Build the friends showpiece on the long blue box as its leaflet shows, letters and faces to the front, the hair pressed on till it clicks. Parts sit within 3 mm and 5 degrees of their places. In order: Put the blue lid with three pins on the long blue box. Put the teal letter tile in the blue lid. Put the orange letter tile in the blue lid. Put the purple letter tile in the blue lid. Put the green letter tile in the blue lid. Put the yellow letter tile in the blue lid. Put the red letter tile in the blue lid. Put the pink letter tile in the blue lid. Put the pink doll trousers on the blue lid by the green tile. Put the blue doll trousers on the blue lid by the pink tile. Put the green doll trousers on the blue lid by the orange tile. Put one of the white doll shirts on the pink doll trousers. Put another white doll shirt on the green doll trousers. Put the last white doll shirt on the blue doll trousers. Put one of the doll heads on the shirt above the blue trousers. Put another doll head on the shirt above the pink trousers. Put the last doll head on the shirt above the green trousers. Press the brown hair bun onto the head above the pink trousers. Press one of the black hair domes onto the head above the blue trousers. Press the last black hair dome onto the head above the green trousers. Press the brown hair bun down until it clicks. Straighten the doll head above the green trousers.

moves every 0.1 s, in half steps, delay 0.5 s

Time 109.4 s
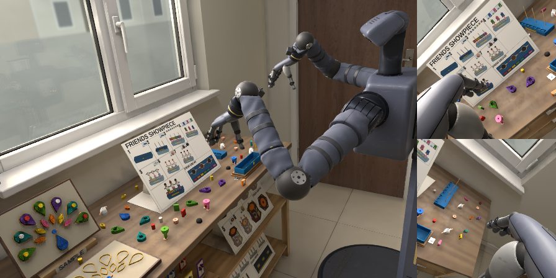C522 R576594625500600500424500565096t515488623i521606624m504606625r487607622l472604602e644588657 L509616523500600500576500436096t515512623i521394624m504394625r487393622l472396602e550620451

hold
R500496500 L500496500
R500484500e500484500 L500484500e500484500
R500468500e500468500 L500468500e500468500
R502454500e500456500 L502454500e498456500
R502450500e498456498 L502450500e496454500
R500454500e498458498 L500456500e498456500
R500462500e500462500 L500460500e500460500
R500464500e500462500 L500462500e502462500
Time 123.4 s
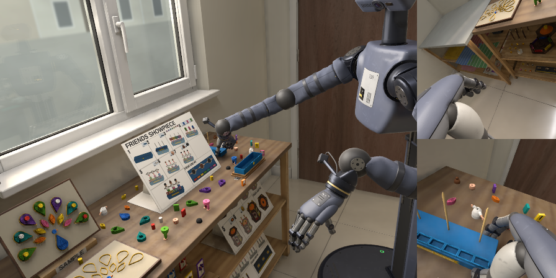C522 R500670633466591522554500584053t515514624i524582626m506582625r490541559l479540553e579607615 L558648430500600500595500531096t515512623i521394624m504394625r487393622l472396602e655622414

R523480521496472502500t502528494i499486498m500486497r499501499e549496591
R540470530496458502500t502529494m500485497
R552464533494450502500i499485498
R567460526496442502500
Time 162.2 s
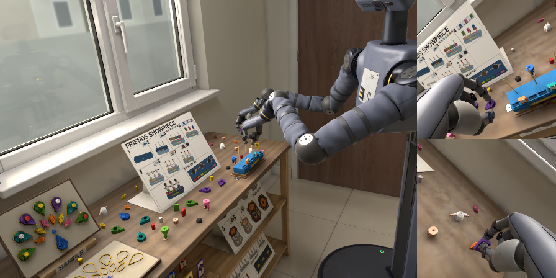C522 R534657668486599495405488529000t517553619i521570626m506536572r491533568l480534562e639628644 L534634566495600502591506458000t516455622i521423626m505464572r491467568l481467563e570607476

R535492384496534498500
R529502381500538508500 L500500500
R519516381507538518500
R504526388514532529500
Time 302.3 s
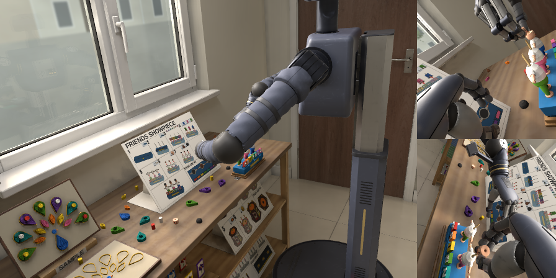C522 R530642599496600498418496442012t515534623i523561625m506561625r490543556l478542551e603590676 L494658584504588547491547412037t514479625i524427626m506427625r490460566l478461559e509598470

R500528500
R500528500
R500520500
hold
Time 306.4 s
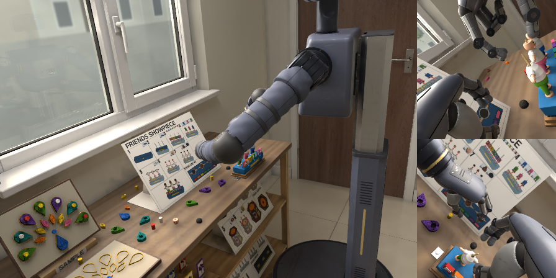C522 R521643586500600500407500536038t515520624i524573625m506573625r490541566l478539560e579610648 L494658584504588547491547412037t514479625i524427626m506427625r490460566l478461559e509598470

R500512500
hold
hold
Rt500503500i500497500m500496500
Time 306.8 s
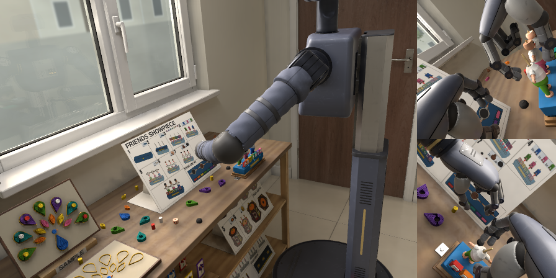C522 R521654586500600500407500536038t515520624i524574625m506573625r490541566l478539560e582612648 L494658584504588547491547412037t514479625i524427626m506427625r490460566l478461559e509598470

Rt500510500i500490500m500490500
Rt500504500i500499500m500498500r500500499l501501499
Ri500499500m500498500r500499500l501500500
Rt500502500i500496500m500497500
Ri500496500
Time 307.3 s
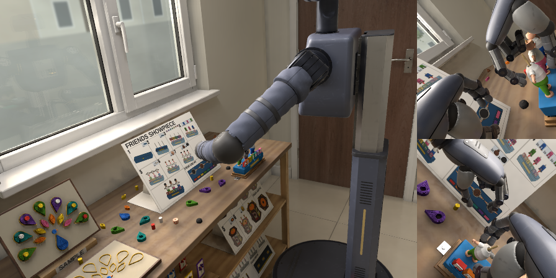C522 R521656586500600500407500536038t515520624i524574625m506573625r490541566l478539560e584613648 L494658584504588547491547412037t514479625i524427626m506427625r490460566l478461559e509598470

Ri500496500
Rt500501500i500500501m500499500
Rt500504499i500498500m500498499r500500499l500501499
Rt500507498i500497499m500496498r500500497l500500497
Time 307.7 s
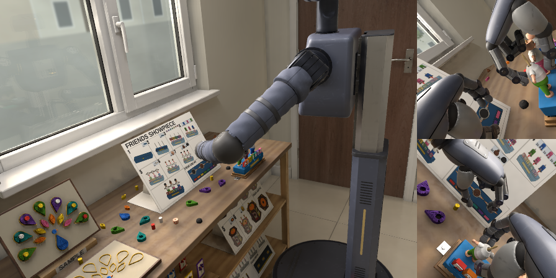C522 R521656586500600500407500536029t515525624i524570625m506568625r490540566l479539560e584613648 L494658584504588547491547412037t514479625i524427626m506427625r490460566l478461559e509598470

Rt500505499m500497499
Rt500505499m500497499r500500497l501500497
Rt501506499i499497499m500497499r500500497l501501497
Rt501507498
R500498500t501509498i499496499m500495499r500500497l500500498
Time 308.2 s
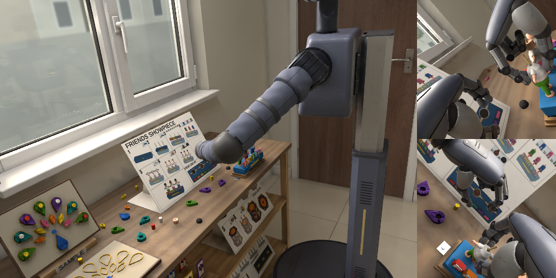C522 R521656586500600500407500536022t515528624i524565626m506564625r490540566l479539560e584613648 L494658584504588547491547412037t514479625i524427626m506427625r490460566l478461559e509598470

R500498500500494500500i499495499r500501497l500500498
R500498500500486500500l500500498
Rt501509498m499495498r500501497l500501498
Rt501510498
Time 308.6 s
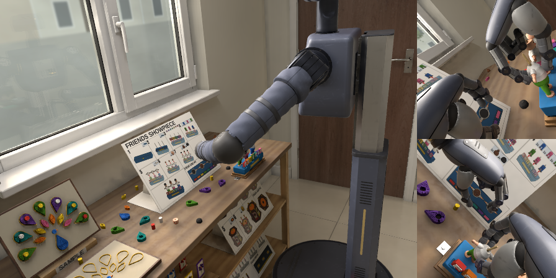C522 R521656586500600500407500536020t515529624i524564625m506563625r490540562l479539556e584613648 L494658584504588547491547412037t514479625i524427626m506427625r490460566l478461559e509598470

Ri500495499r500501498l500501499
hold
R500500500500498500500
R500500500500494500500t500509498r500501499l500501499
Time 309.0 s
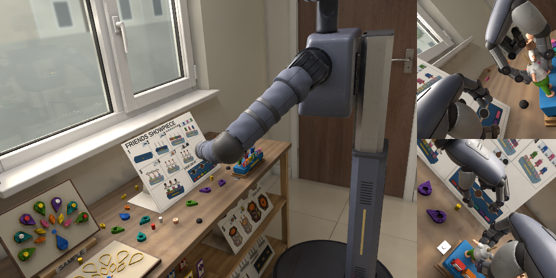C522 R521656585500600500405500531019t515529624i523564625m507563625r490540559l479540553e584612649 L494658584504588547491547412037t514479625i524427626m506427625r490460566l478461559e509598470

R500500500500490500500t500508498
R502502500500492500500t500507498m500496499r499501499
R502506500i499496499r499501500
Rt500506498m500497499
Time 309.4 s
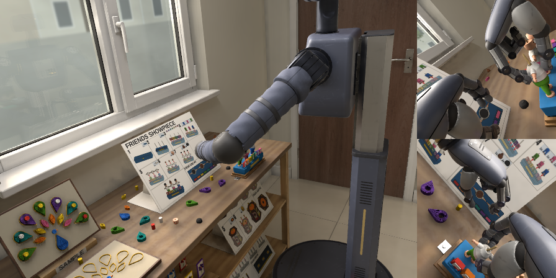C522 R521656586500600500405500530018t516530624i524564625m506562625r490541557l478541552e584612649 L494658584504588547491547412037t514479625i524427626m506427625r490460566l478461559e509598470

hold
R500502500500506500500l501500501
R500502502500512500500t500509498i499495499m500496499
R500502500500514500500t501511497m500495498
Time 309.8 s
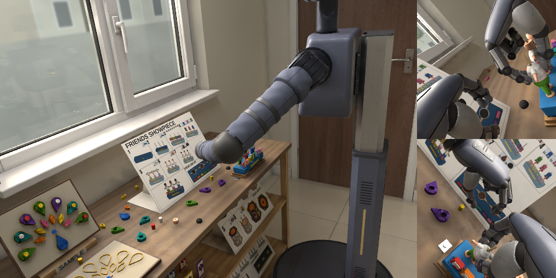C522 R521656586500600500403500525018t515530624i524564625m506562625r490542556l478542551e584611651 L494658584504588547491547412037t514479625i524427626m506427625r490460566l478461559e509598470

R500502500500514500500t501512497i499494498
Rt501511497l500500499
R500502500500504500500t501510498i499495499
hold
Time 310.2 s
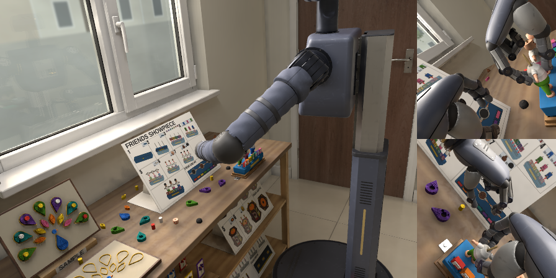C522 R521656586500600500404500526019t515529624i524564625m506562625r490543556l478542551e584612650 L494658584504588547491547412037t514479625i524427626m506427625r490460566l478461559e509598470

Rt501511497
Rt501510498m500496499
R500502500500506500500t501508498i500496499m500497499
R500502500500510500500t501507498
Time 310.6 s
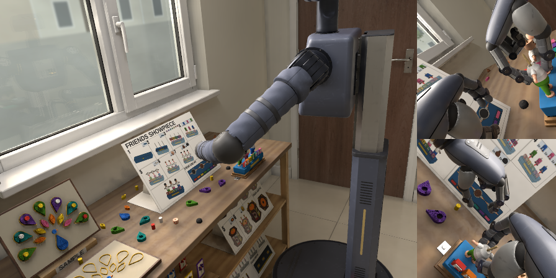C522 R521656586500600500406500534018t515530624i523564625m506562625r489543556l478542551e584613648 L494658584504588547491547412037t514479625i524427626m506427625r490460566l478461559e509598470

R500504500500508500500t501506499i500497499m500497499l500500501
Rt501505499m501498499r500500501
R500502500500496500500i499498499l501499502
R500502500500492500500r500499502
Rt501506498i499497499m500497499
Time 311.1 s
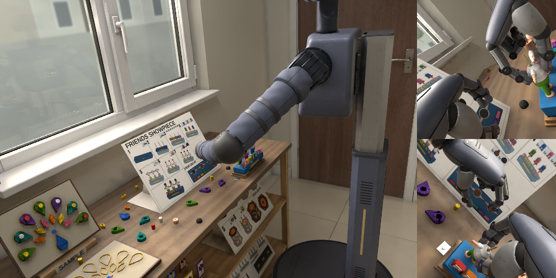C522 R521656586500600500407500537018t515530624i523564626m506562625r489543556l478542551e584614647 L494658584504588547491547412037t514479625i524427626m506427625r490460566l478461559e509598470

Rt501508498i500496499r500500499
Rt501510498i500495499m499496499l500501499
Rt502512497i499494498m499494498r500501498
Rt502513497i499493498
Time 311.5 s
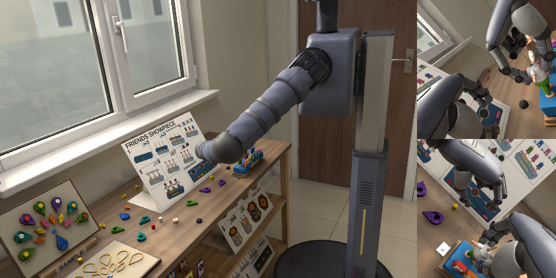C522 R521656586500600500408500539019t514529624i524564625m507562625r490543557l478542552e584614647 L494658584504588547491547412037t514479625i524427626m506427625r490460566l478461559e509598470

Rt502511497i499494498m500495498l500500499
R500500500502506500500t501510498i499495499e494498498
R500500500502510500500t501509498m500496499
R500502500500508500500m500497499
Rt501508498i499496499
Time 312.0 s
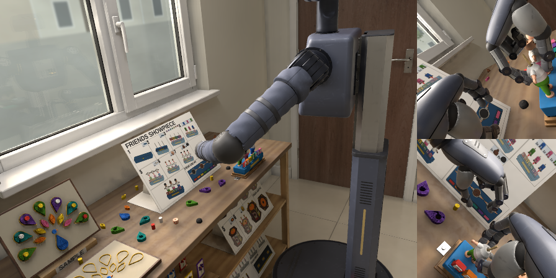C522 R521656586500600500407500537018t515530624i524564625m506562625r490543557l478542552e584614647 L494658584504588547491547412037t514479625i524427626m506427625r490460566l478461559e509598470

Rt501507498i500497499m500497499
Rt501506498m500498499l501500501
Rt501504499i500498499
Rt500501500i499499500m500499500l500500501
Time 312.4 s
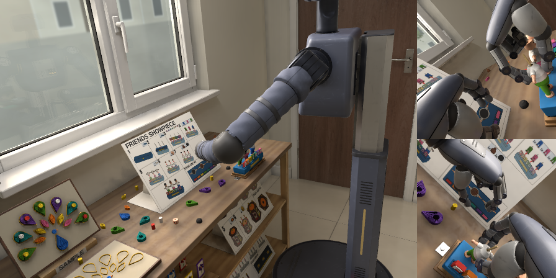C522 R521656586500600500409500541018t515529624i524564625m506562625r490543556l478542551e583614647 L494658584504588547491547412037t514479625i524427626m506427625r490460566l478461559e509598470

Rt500499500i499501500m500501500l500500499
Rt500498500i500502500m500502500
Rt500497500i500503500m500504500
Rt500496500i500504500m500505500
Rt500493500i500507500m500509500r500499502l501498502
Rr500498506l501498505
Rr500499505
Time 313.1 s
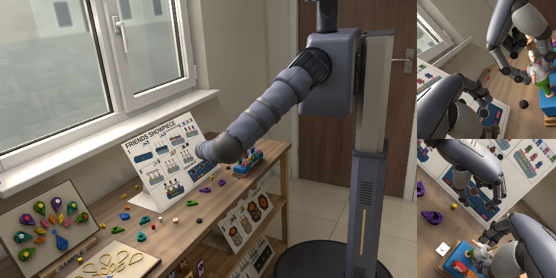C522 R521656586500600500409500541021t515528624i523565625m506563625r490543556l478542551e583614646 L494658584504588547491547412037t514479625i524427626m506427625r490460566l478461559e509598470

Rr500499503
R500494500r500500502l500501503
R500476500r500500502l500500503
R500454500r500500502 L498500496500502500500
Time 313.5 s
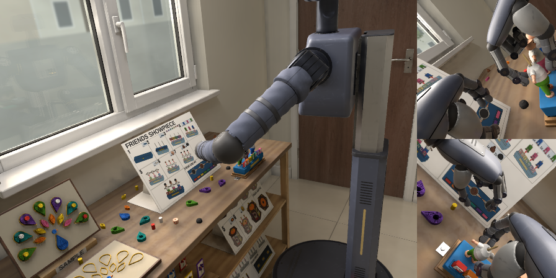C522 R521657586500600500409500541033t514523624i523571625m506570625r490542557l478540552e583614646 L494658584504588547491547412037t514479625i524427626m506427625r490460566l478461559e509598470

R500430498r500500502 L487500475496512500500
R500418502r500500502l501500501e470474504 L475502449492522500500
R495432518 L458500422490532501500
R492456540r500499501 L449502403486540505500e488472491
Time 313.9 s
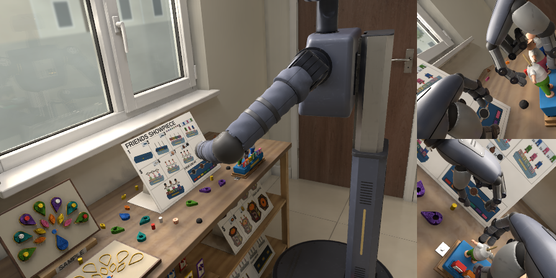C522 R521656586500600500409500541038t514520624i524573625m506573625r490541562l478540557e583614646 L494658584504588547491547412037t514479625i524427626m506427625r490460566l478461559e509598470

R486478571r500499501 L446502395484542507500e480466499
R481494597 L446502395482542507500
R476510611500500498500 L448504393479540509500
R474520613 L448504393479536511500
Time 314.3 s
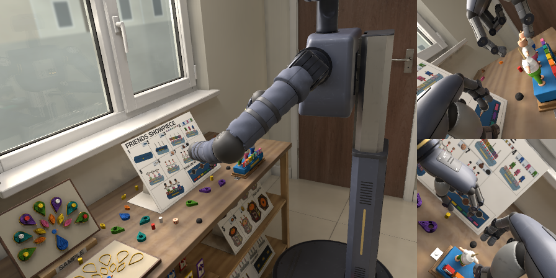C522 R521641586499600500409500541038t514520624i524573625m506573625r490541565l479539559e579611647 L491658576509590543481544412037t514479625i524427626m506427625r490460566l478461559e509597468

R474526611500504500500 L448506391481534513500
R474532611500506500500e548476541 L448508391481532513500e486476507
R474536611500506500500e540476534 L446512393483528515500e485478509
R476536611500506500500 L444514395485526515500e485486513
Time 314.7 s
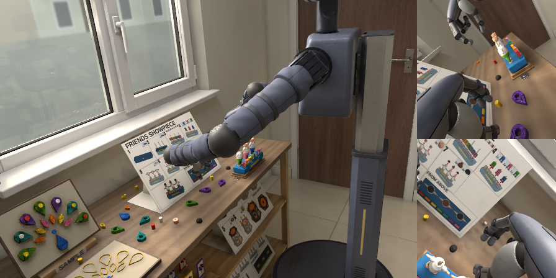C522 R517637602500600500409500541038t514520624i524573625m506573625r490540566l479540559e583605656 L480659553515595528453532417037t514479625i524427626m506427625r490460566l478461559e506591467

R478536611500506502500 L444518397485526513500
R478536611500508502500 L445520403487524513500
R480538611500508500500 L456518421489518511500
R480536611500508500500 L467514444494512508500
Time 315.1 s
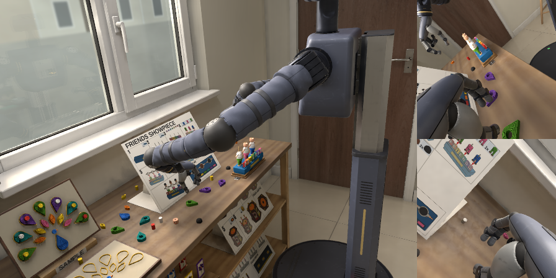C522 R511643626501600500410501544038t514520624i524573625m506573625r490540566l479540559e594600667 L469660529511599512432516428037t514479625i524427626m506427625r490460566l478461559e504587468

R480532611500510502500 L482508471496508504500
R480530613500512502500e494490504
R480530613502512502500
R478532611502512502500 L500500498
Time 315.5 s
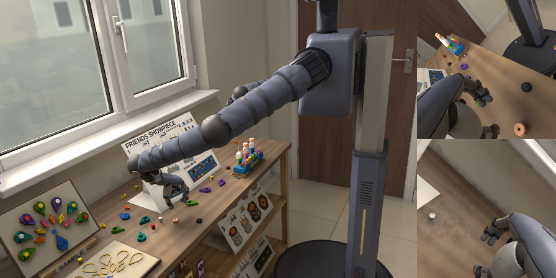C522 R506651650501600500412501548038t514520624i524573625m506573625r490540566l479540559e601597671 L457664507502600503420504440037t514479625i524427626m506427625r490460566l478461559e501585471

R476532607502514502500
R476532601502514502500
R480530579502512502500
R483522555502508502500
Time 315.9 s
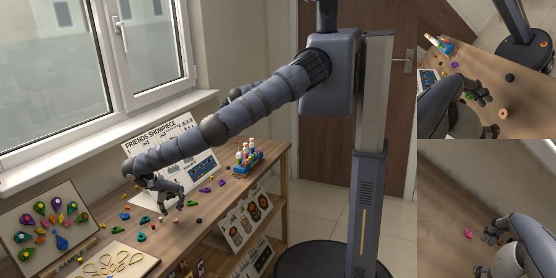C522 R501658675501600499416502554038t514520624i524573625m506573625r490540566l479540559e601595672 L454666502500600501417501444037t514479625i524427626m506427625r490460566l478461559e500586475

R490510528502504500500
R496502508
hold
R500500498
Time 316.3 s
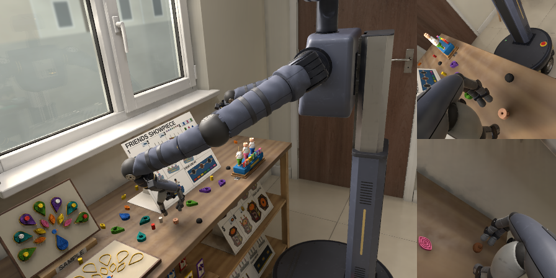C522 R496665697500600499422501562038t514520624i524573625m506573625r490540566l479540559e594595670 L454666502500600500417500444037t514479625i524427626m506427625r490460566l478461559e500586475

L500502500
L506518494500498500500
L513536489500496500500
L511544491
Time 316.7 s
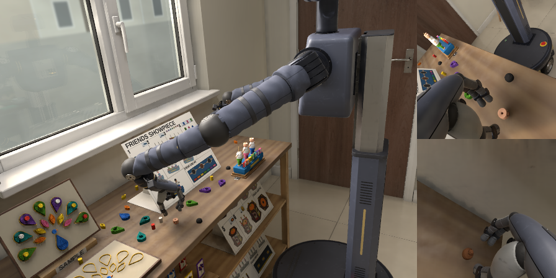C522 R495667703500600500423500564038t514520624i524573625m506573625r490540566l479540559e588595667 L454666501500600500417500444037t514479625i524427626m506427625r490460566l478461559e500586475

L504540496
L500524502
L500508502
hold
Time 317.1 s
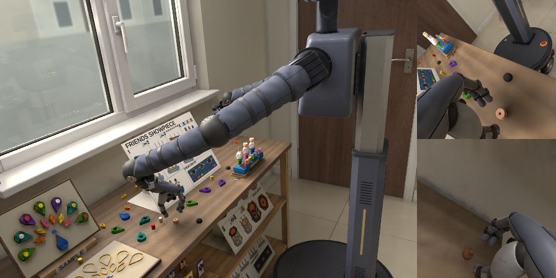C522 R495668703500600500423500564038t514520624i524573625m506573625r490540566l479540559e588596667 L455668501500600500418500443037t514479625i524427626m506427625r490460566l478461559e500586475

hold
hold
hold
Lt501490500i500510500m500509500
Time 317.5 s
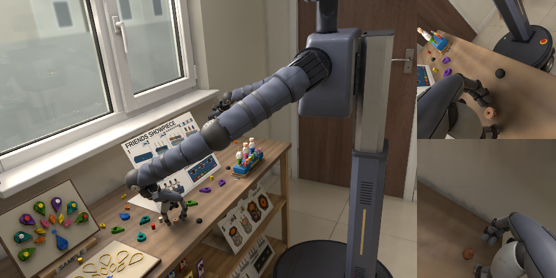C522 R495668703500600500423500564038t514520624i524573625m506573625r490540566l479540559e588596667 L456675500501600500418501442037t514479625i524427626m506427625r490460566l478461559e501591479

Lt501487500i500513500m500512500
Lt500493500i500509500m500512500
Lt500495500i500506500m500506500
Lt500496499i500503499m500501499
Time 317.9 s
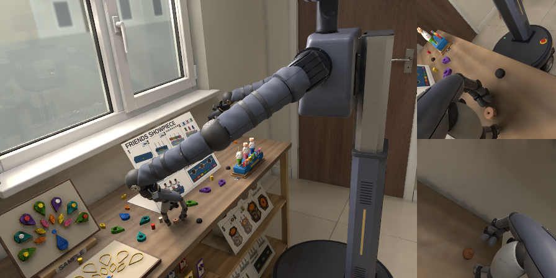C522 R495667702500600500423500564038t514520624i524573625m506573625r490540566l479540559e588596667 L456675500500600500418500442037t514479625i524427626m506427625r490460566l478461559e501591479

Lt501491497i499505498m500501498r500500498l501500498
Lt501488496i499506498m500503498r500500497
Lt501491497m500503499l501500497
L500496500t501490497i499507498r500500497
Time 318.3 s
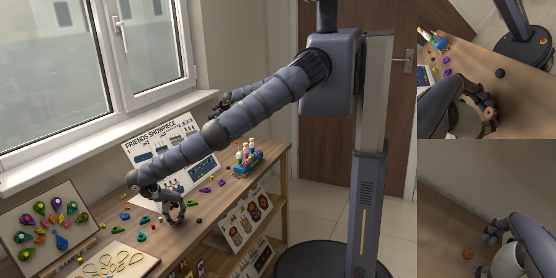C522 R495667702500600500423500564038t514520624i524573625m506573625r490540566l479540559e588596667 L456675500500600500418500442016t515469625i524438626m506439626r490460566l478461559e501591479

L500488500i498508497m499504498r500500497l500500498
L500478500t502489497i498509497m499505498l500500498
L500474498r500500497l500500498
L500480498m500504499l500499498
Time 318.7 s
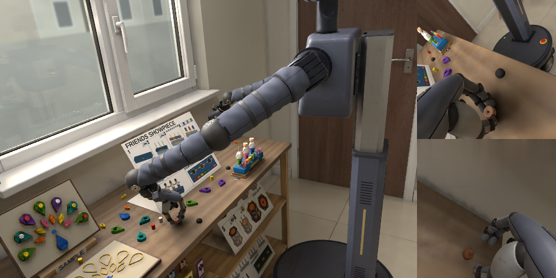C522 R495667702500600500423500564038t514520624i524573625m506573625r490540566l479540559e588596667 L456675500500600500418500442012t515466624i524438626m506440624r490460564l479460558e501591479

hold
L502498502r500499497l500499498
hold
hold
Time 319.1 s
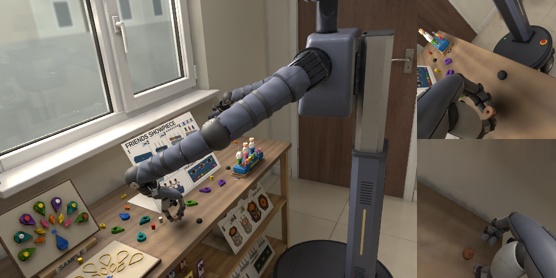C522 R495668702500600500423500564038t514520624i524573625m506573625r490540566l479540559e588596667 L456672500500600500418500442012t514467624i523439625m506441624r490460561l479460555e501589477

L513488521500490500500r500499499l500499499e503484474
L527476548498478500500
L544464575498466498500
L555456591500458498500t502489497i499508498r499499499l500500499
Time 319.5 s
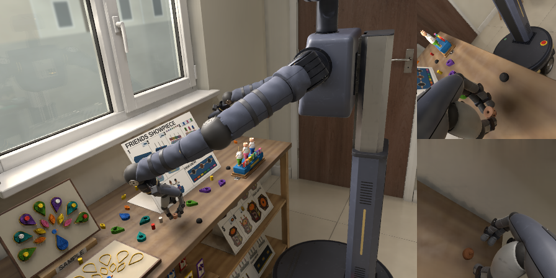C522 R495668702500600500423500564038t514520624i524573625m506573625r490540566l479540559e588596667 L456670500500600500418500442012t515467624i523439625m506441624r490460558l479459553e501588474

L563454598502454500500
L567456600502452500500e519470453
L571458598502456500500t502490498m500503499r500499500
L571458598502460500500t502491498i499507498m500502499
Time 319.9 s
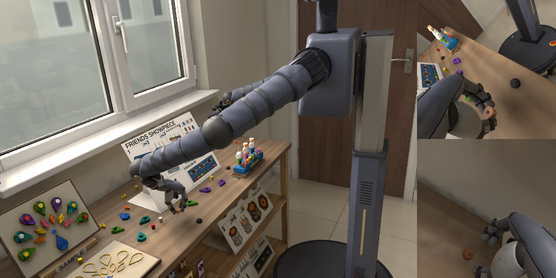C522 R495668702500600500423500564038t514520624i524573625m506573625r490540566l479540559e588595667 L460667507500600499425500434012t515467624i523439625m506441624r490459557l478458551e502585469

L573458596502462500500t501492498i499506498
L575458596502466502500t501493498i499505498m500501499
L577460592502472502500t501495499i499504499r500500501l501500501
L579462593504474500500t501496499m501500500l501501502
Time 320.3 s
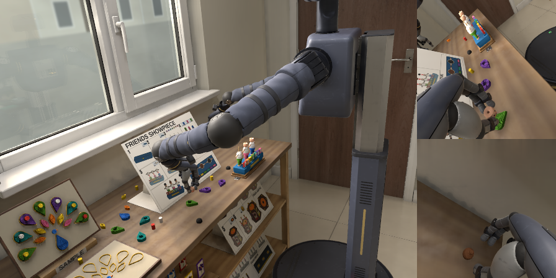C522 R495668702500600500423500564038t514520624i524573625m506573625r490540566l479540559e588596667 L473658527501600499451499413012t515467624i524439626m506441624r490458556l478458551e507580458

L579464593504476500500t501495499m500501500r500501502e476504541
L581466591502480500500
L581470591502482500500t501495499l500500501
L581474589502482500500t501496499r500500501l500500501
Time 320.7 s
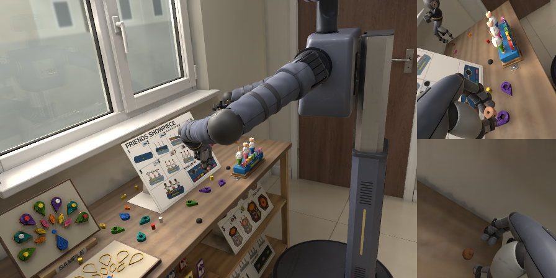C522 R495667702500600500423500564038t514520624i524573625m506573625r490540566l479540559e588596667 L488649548500600499475499403012t515467625i524439626m506440624r490457556l478458551e508577455

L572478580502484500500t501497499i499503499m501500500r500500502l500500502
L560486565502488500500
L538508540502492500500t501497499m500499500r500501502l501501502
L517528519t501496499i500504499m499500500
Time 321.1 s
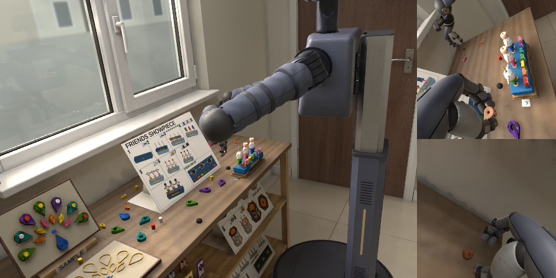C522 R495667702500600500423500564038t514520624i524573625m506573625r490540566l479540559e588595667 L505641568499600501490501400013t515468625i524439626m506440625r490458558l479459553e503578464

L506526504t501493498i499505498m499502499
Lt502491498i499506498m500503499r500499498l500499498
Lt502490497i499506498
Lt502489497i499507498m500503499r500499497
